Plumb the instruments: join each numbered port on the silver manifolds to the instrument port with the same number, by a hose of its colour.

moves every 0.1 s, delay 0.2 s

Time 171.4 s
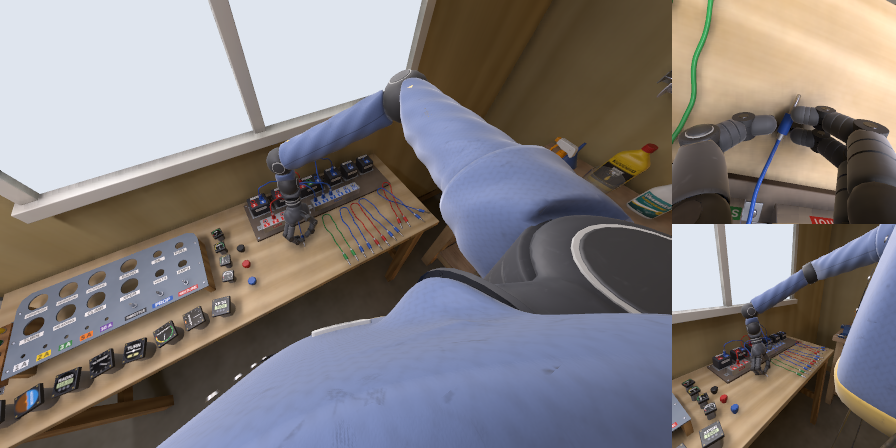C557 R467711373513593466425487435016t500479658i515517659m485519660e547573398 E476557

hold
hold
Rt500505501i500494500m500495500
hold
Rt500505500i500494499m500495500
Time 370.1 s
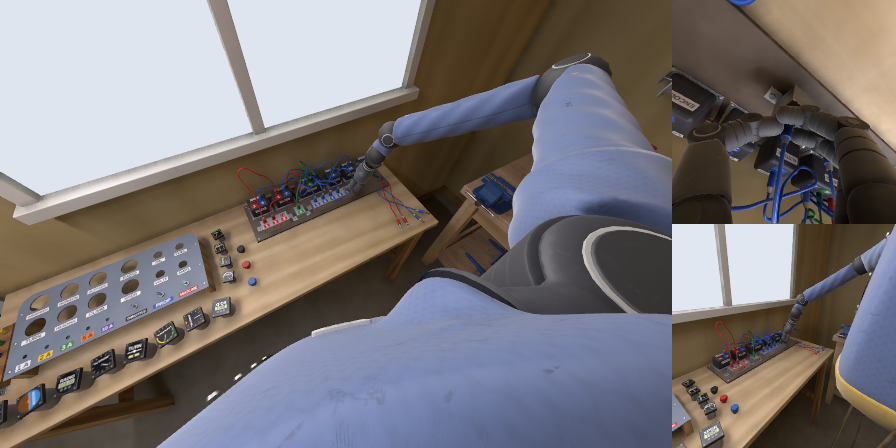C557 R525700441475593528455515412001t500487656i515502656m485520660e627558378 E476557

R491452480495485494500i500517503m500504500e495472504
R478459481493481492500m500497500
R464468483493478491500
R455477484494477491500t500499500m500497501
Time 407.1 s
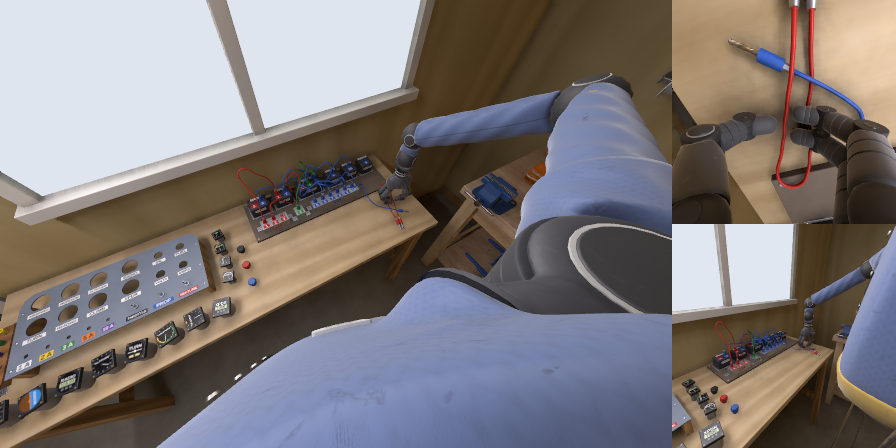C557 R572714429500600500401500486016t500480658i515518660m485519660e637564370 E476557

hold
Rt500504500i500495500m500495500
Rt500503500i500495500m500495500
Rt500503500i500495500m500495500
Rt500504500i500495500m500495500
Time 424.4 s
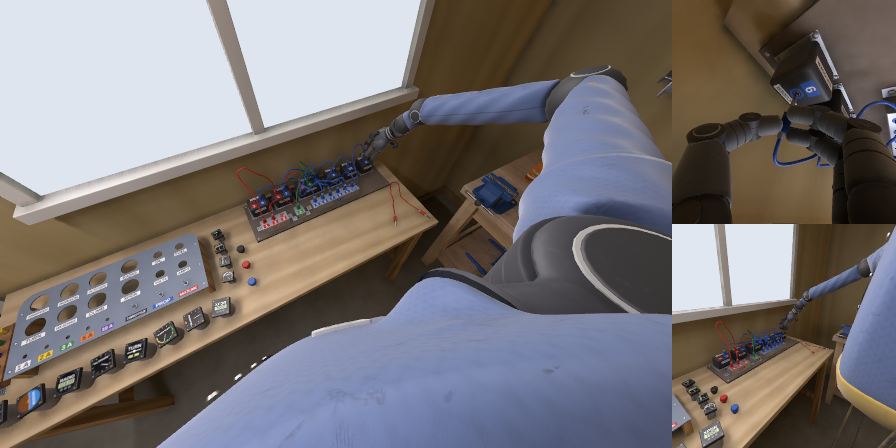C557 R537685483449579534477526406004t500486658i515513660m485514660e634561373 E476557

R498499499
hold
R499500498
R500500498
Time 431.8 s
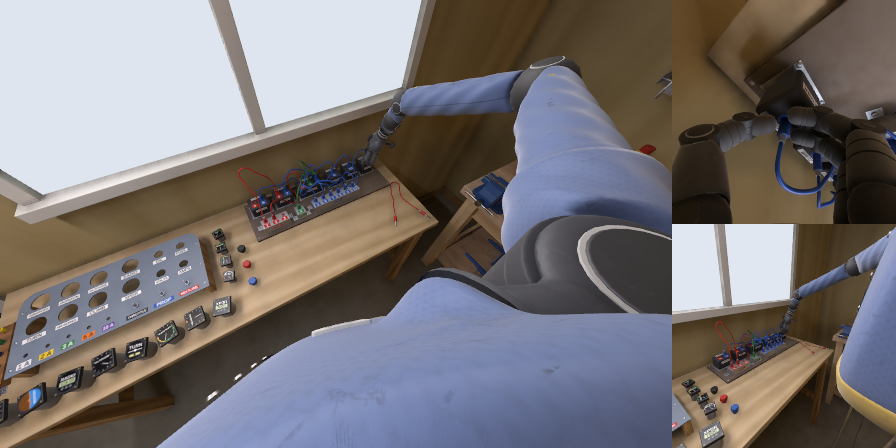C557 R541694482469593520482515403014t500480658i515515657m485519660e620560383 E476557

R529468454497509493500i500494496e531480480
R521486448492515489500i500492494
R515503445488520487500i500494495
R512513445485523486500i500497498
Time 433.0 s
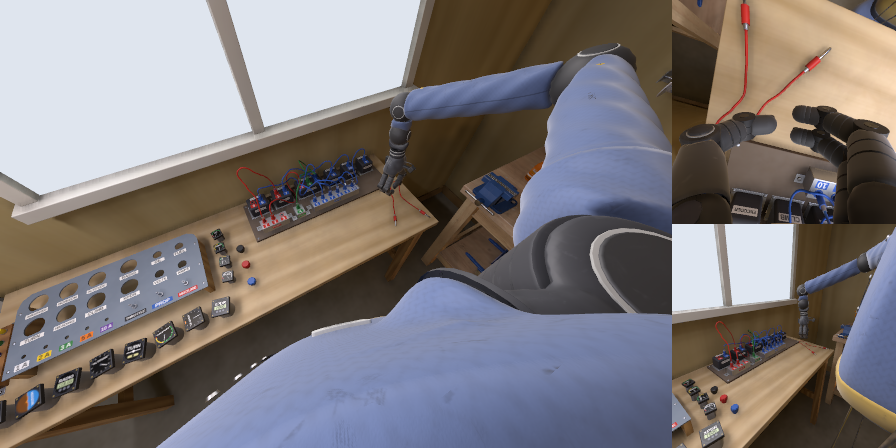C557 R566691422508598482423494436016t500480658i515519660m485519660e631554375 E476557

R510535460484517498500e492526503
R506539474490511500500e490526504
R502532488
R500518496499501500500
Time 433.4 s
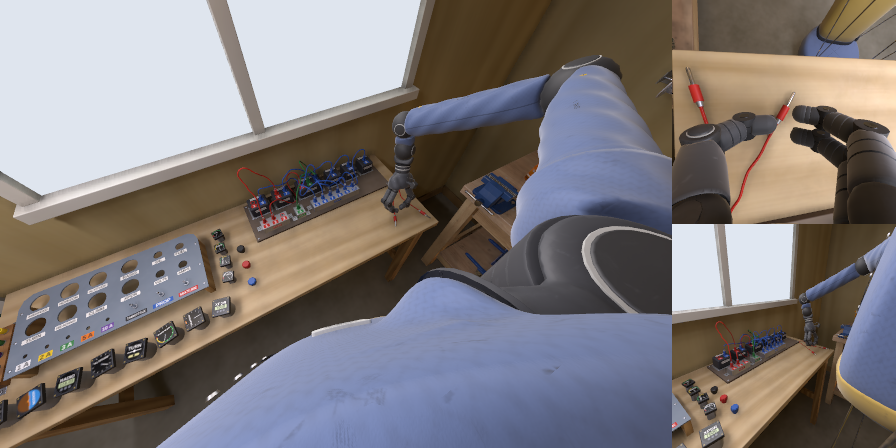C557 R571701401503590456408485464016t500480658i515519660m485519660e630559376 E476557

R499507498
hold
R500498499
hold
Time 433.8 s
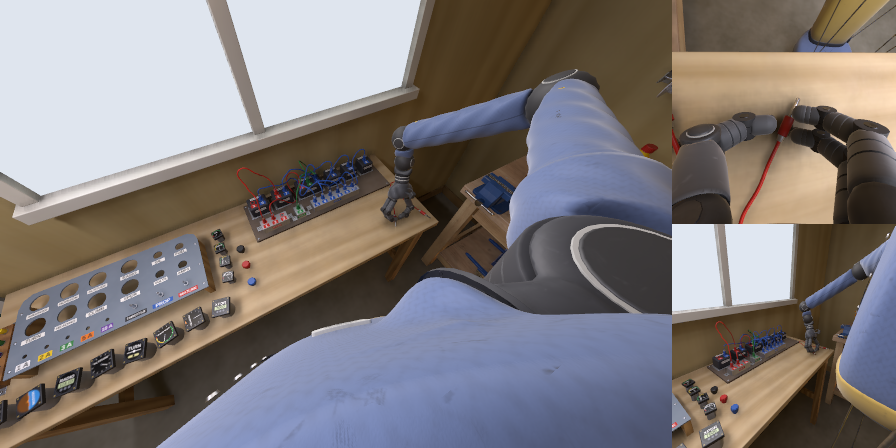C557 R572711398501587452406484469016t500480658i515519660m485519660e627565377 E476557

hold
hold
R499499499
hold
hold
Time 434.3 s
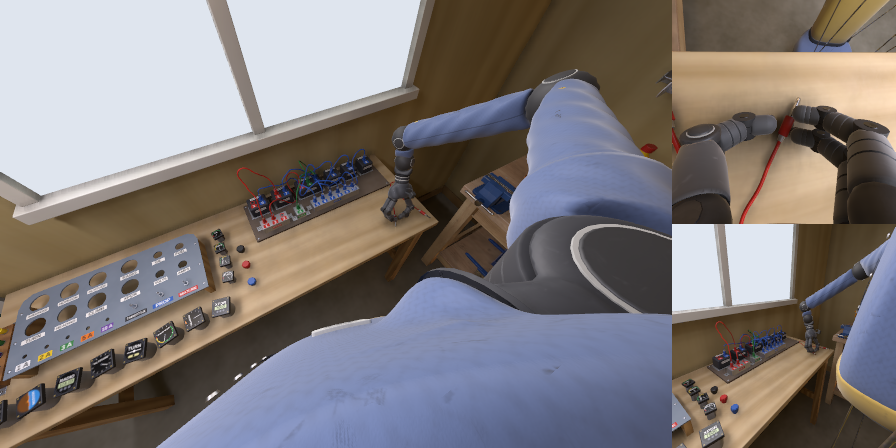C557 R572711399501588452406484469016t500480658i515519660m485519660e627565377 E476557

hold
R500497499501500500500
R499495500
R499493500502500501500
R498492500502500501500
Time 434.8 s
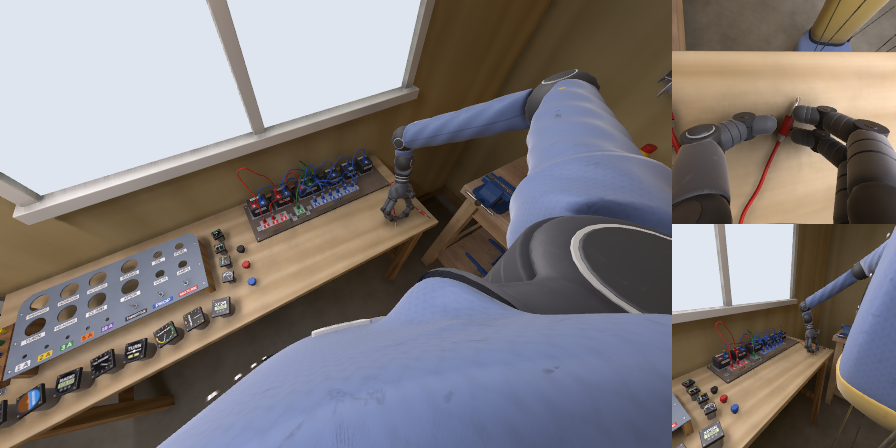C557 R572711399501588452406484469016t500480658i515519660m485519660e627565377 E476557

R499495500502501501500
R499500500
R500504499500500500500
R499504499
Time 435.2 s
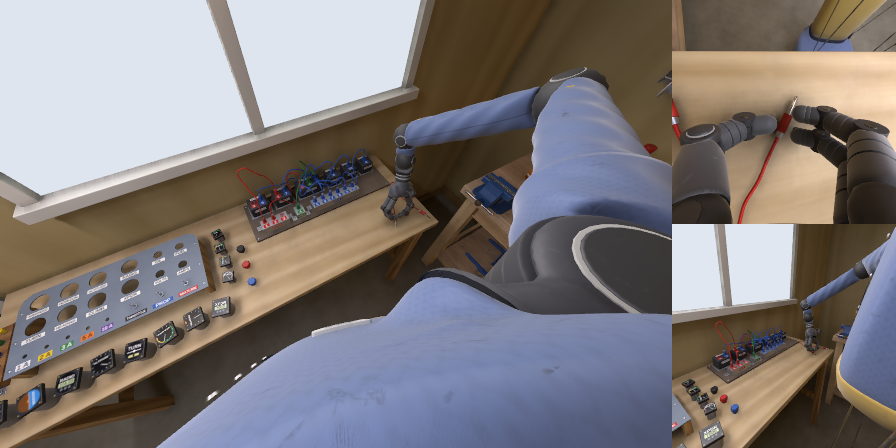C557 R571709399500589454406484469016t500480658i515519660m485519660e629563376 E476557

R500503499
R500503498
R500503498
R499503498
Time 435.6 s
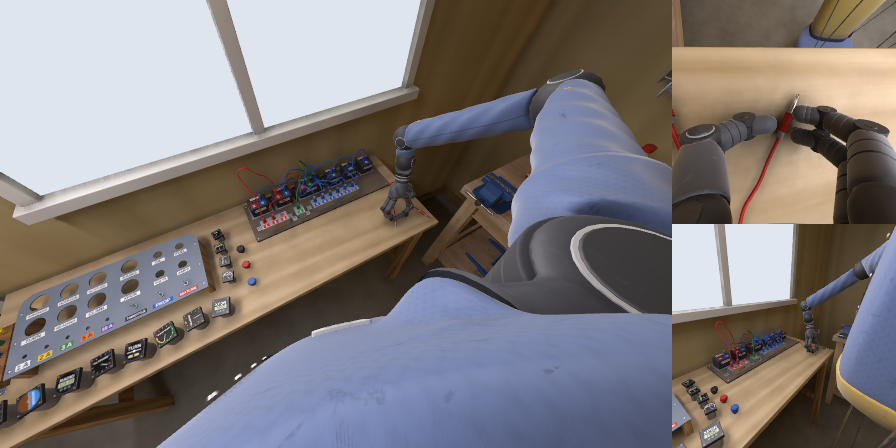C557 R572711399500589454406484469016t500480658i515519660m485519660e629565376 E476557

R500498499
hold
hold
R499499498
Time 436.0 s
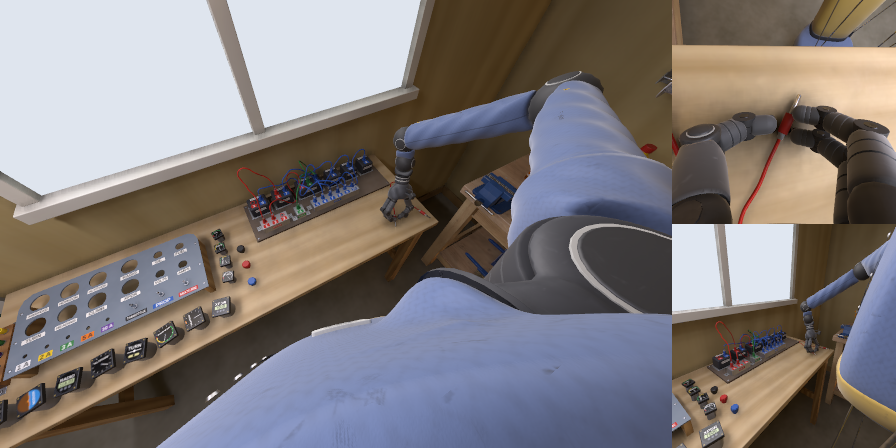C557 R572712400500589455407483469016t500480658i515519660m485519660e629565376 E476557

hold
hold
Rt500503500i500496500m500496500
Rt500504500i500495500m500495500
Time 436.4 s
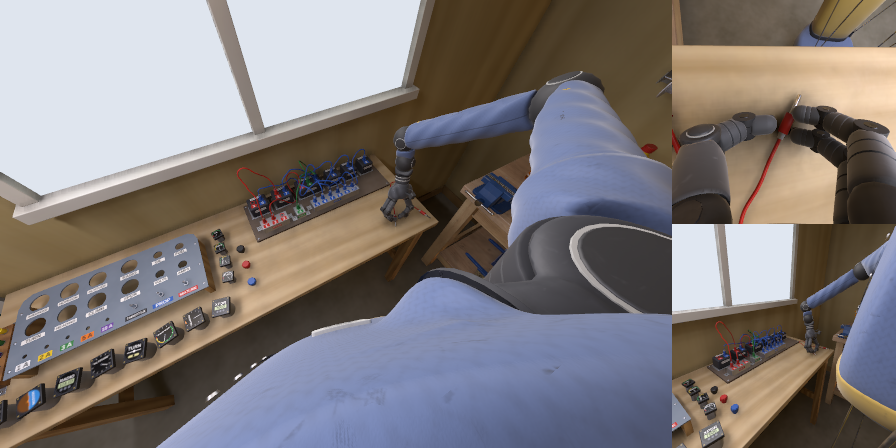C557 R572712399500589454406484469016t500480658i515519660m485518660e629565376 E476557

Rt500504500i500495500m500495500
Rt500504500i500495500m500495500
Rt500503500i500495500m500495500
Rt500499500i500495500m500499500
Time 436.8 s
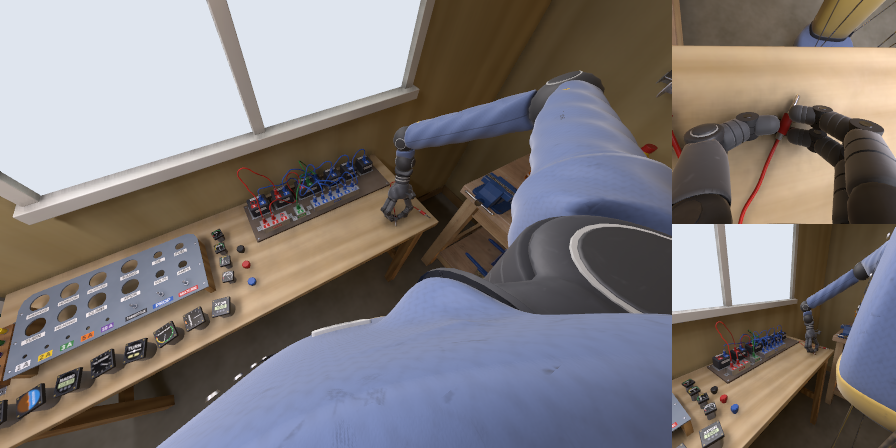C557 R572712399500589454407484469008t500484658i515514660m485514660e629565376 E476557

Rt500500499i500498500
Rt500504497i500498498m500497498
Rt500507496i500496496m500495497
Rt500509495i500494496m500492496
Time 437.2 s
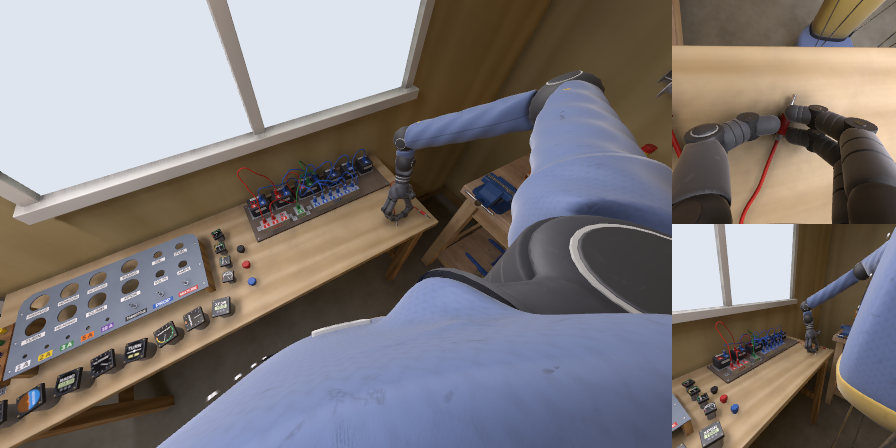C557 R572712399500589454407484469005t500484658i515510661m485513660e629565376 E476557

Rt500507496i500497498m500493497
R499499498t500506497i500499500m500494498
hold
hold
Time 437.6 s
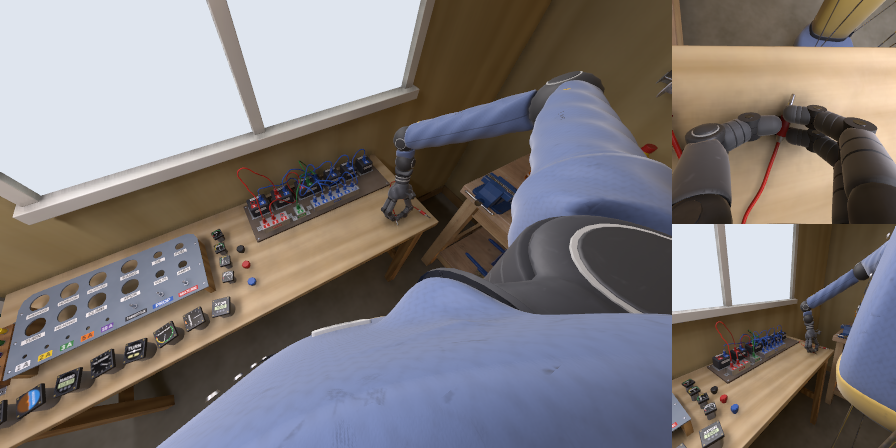C557 R572712399500589454406484469002t500485658i515508658m485513659e629565376 E476557

R500500499t500507496i500498499m500493497
Rt500508495
Ri500497499m500492497
hold
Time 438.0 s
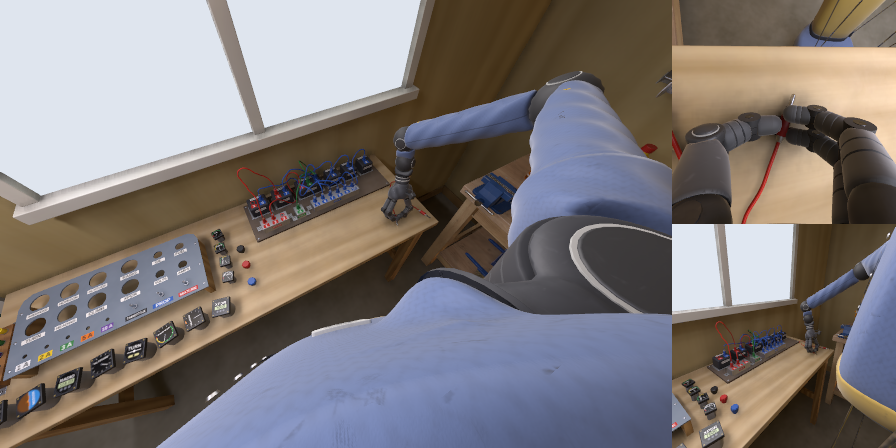C557 R572712399500589454407484469002t500486658i515508659m485513659e629565376 E476557

Rt500509495m500491496
hold
hold
hold
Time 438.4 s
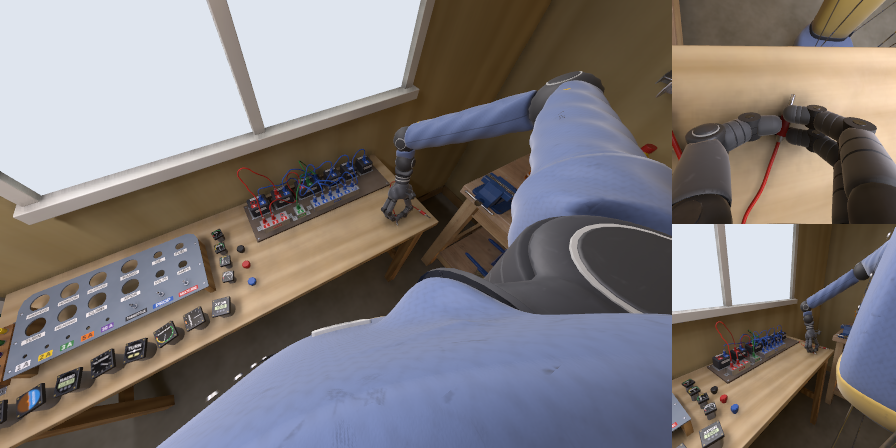C557 R572712399500589455407483469002t500486658i515508659m485513659e629565376 E476557

hold
R500499499
hold
hold
hold
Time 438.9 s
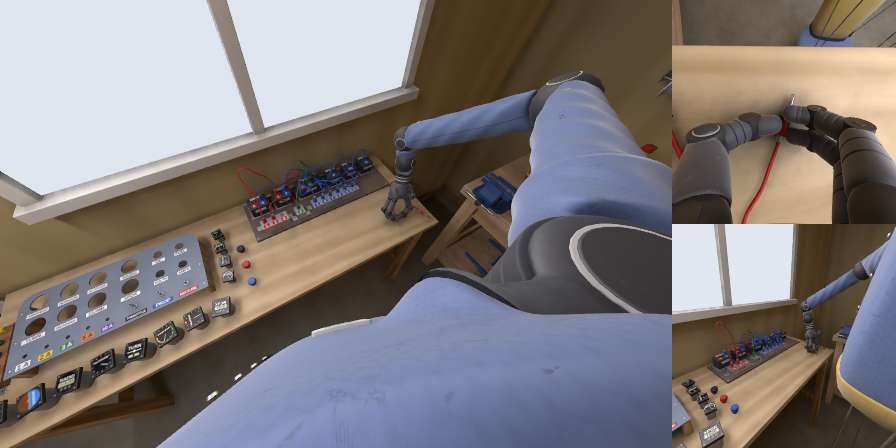C557 R572712400500589455407483469002t500486659i515508659m485513660e629565376 E476557

R499487498501499500500
R498472498503497500500
R492457495506493500500t500508495i500498500
R482451490508490500500t500507496i500500501m500492497
R466460482510487501500t500507495i500499500e504480499
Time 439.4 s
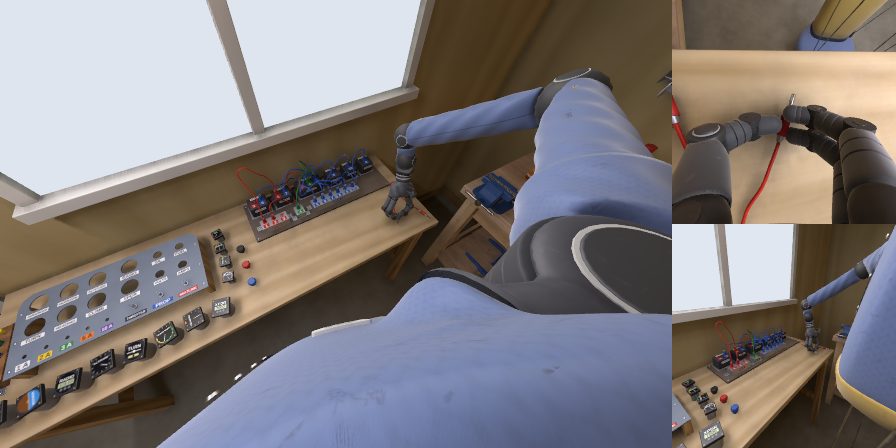C557 R572707399500590456407484466002t500486659i515508659m485513660e632562374 E476557

R452475476512485501500t500508495m500491496
R445484474513484502500t500509493i500498499m500491495
R444487474513484503500m500490495
R445487473512484504500t500507495i500500501m500493496e481500513
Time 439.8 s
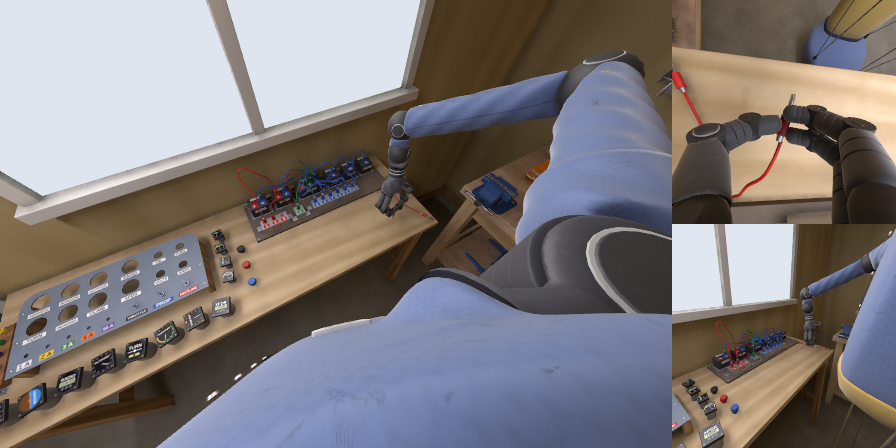C557 R559692394506596471415490448002t500486659i515508659m485513660e634555373 E476557

R445487473512484505500m500492496e478497515
R443488477512484506500
R441490482512484507500
R441493485511484507500t500508494i500499500m500491495
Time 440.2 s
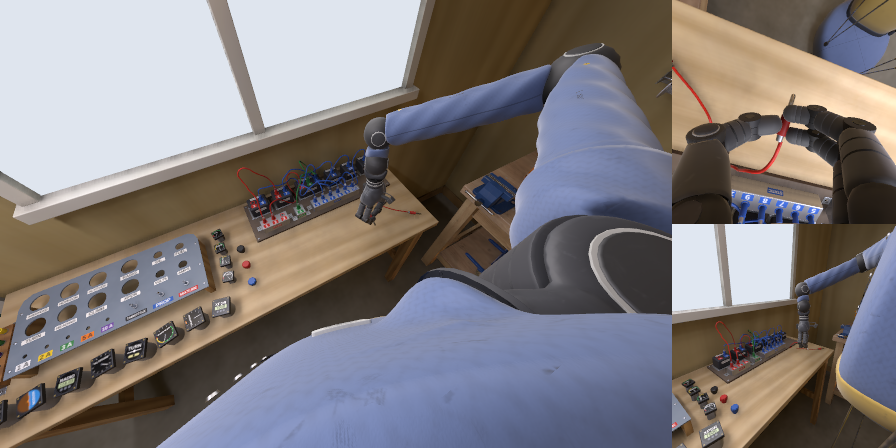C557 R536687383506599491430498429002t500486659i515508660m485513660e626553379 E476557

R440494487511484508500t500509494i500498500e469505516
R440495487511484509500t500508494i500499500e470506514
R440494487511484510500t500509494e473509511
R440494487510484510500t500510493i500498500m500490495e476514509
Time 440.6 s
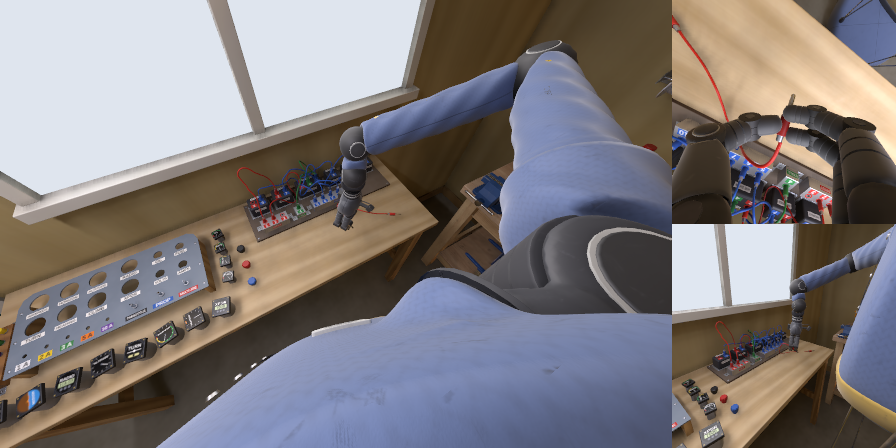C557 R511684378496600508449505414002t500486659i515508660m485513660e611555387 E476557

R441494489510484511500e480514506
R441493498509483512500e490514502
R442491508508483513500e500514498
R445490521508483513500e509513496
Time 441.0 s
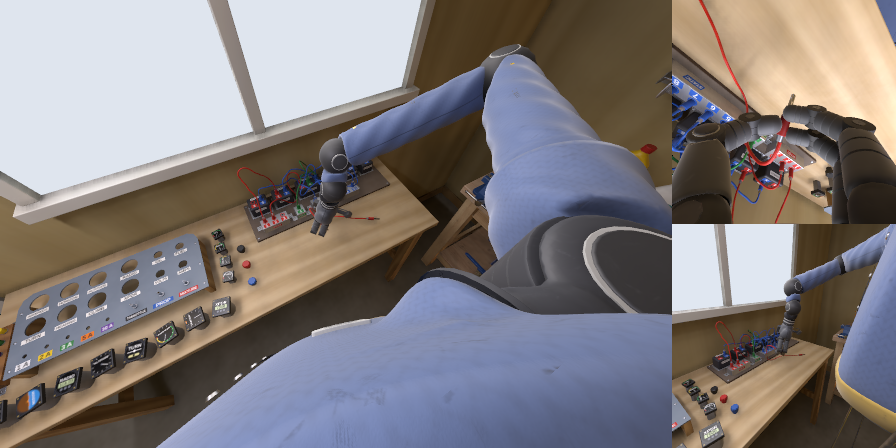C557 R485682373480596520469513406002t500486659i515508660m485513660e596559393 E476557

R449489531507484514500e514512493
R451488536506484514500e516512493
R453491537506484514500e511513494
R458507537505487512500e503519496
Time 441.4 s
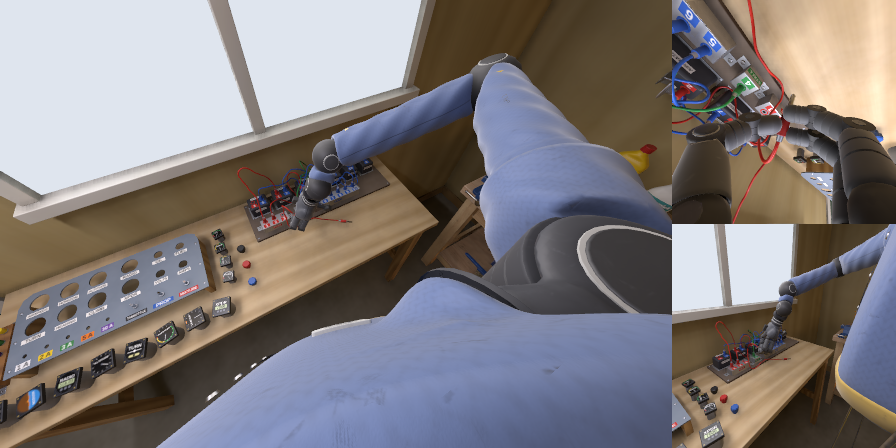C557 R461678381459589522490520403002t500486659i515508660m485513660e594564393 E476557

R467524533503491509500
R480529524
R491524514501499503500
R498513506
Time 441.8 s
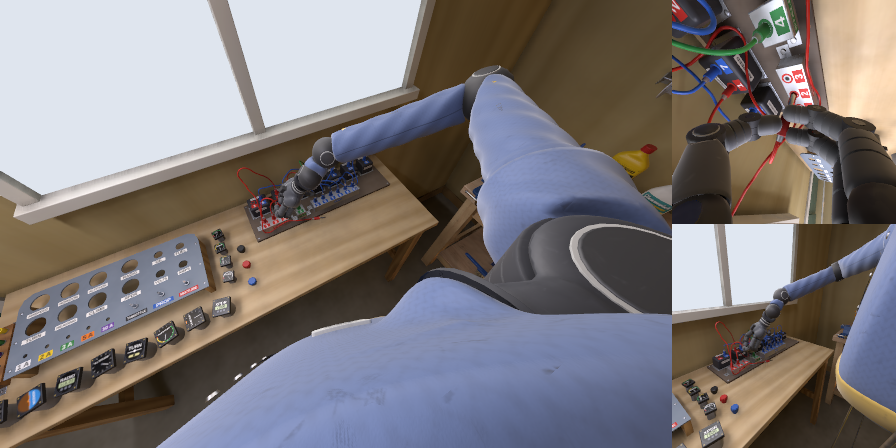C557 R443681395443580518505525403002t500486659i515508660m485513660e593570392 E476557

hold
R501499500t500507495i500501501m500492496
hold
hold
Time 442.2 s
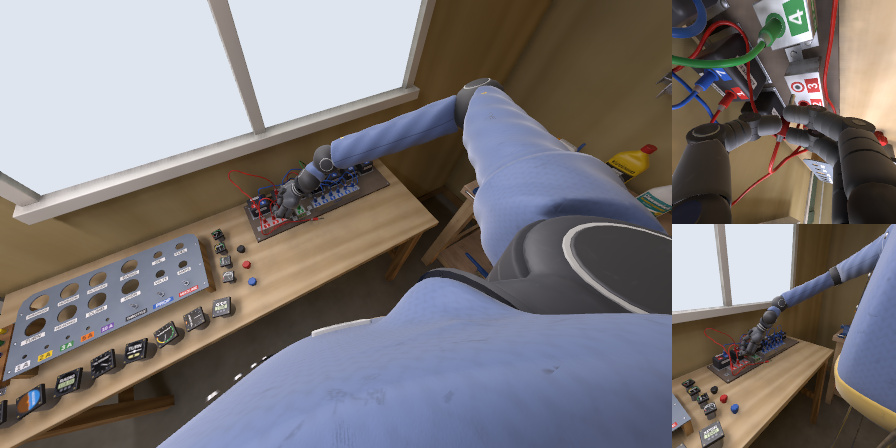C557 R441688399441579518505526403002t500486659i515508660m485513660e592575391 E476557

hold
R499500499
hold
hold
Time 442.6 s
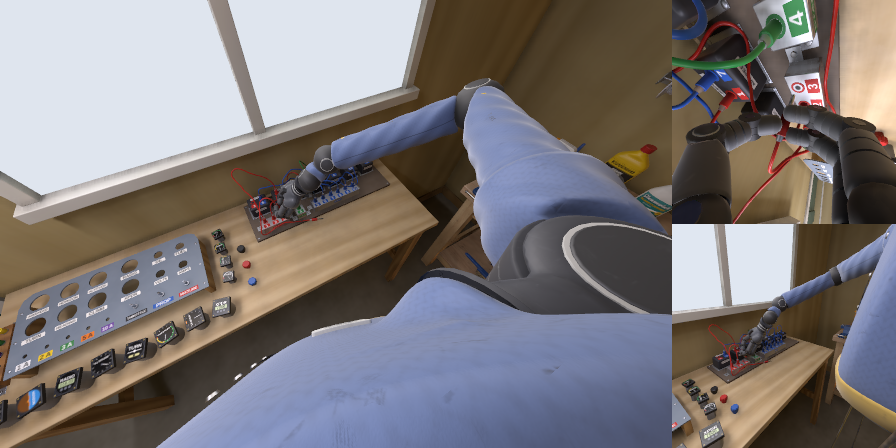C557 R441688399441579518505526404002t500486659i515508660m485513660e592575392 E476557

hold
hold
hold
hold
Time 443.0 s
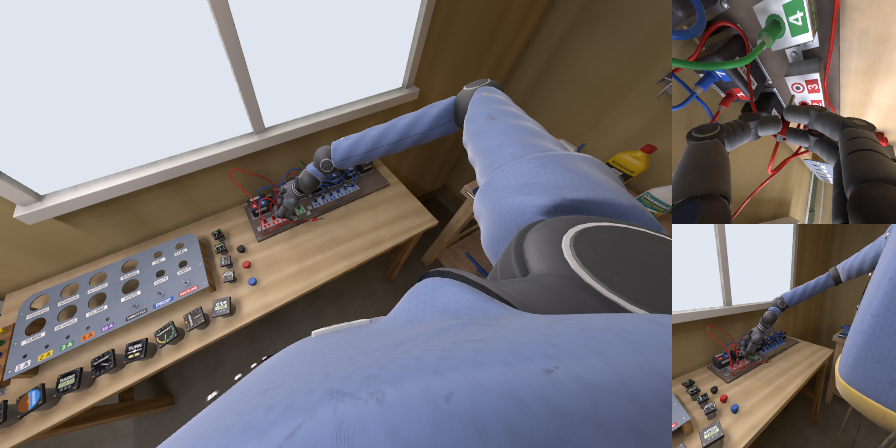C557 R440688399441579518505526404002t500486659i515509660m485513660e592576391 E476557

hold
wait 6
R500498498
hold
hold
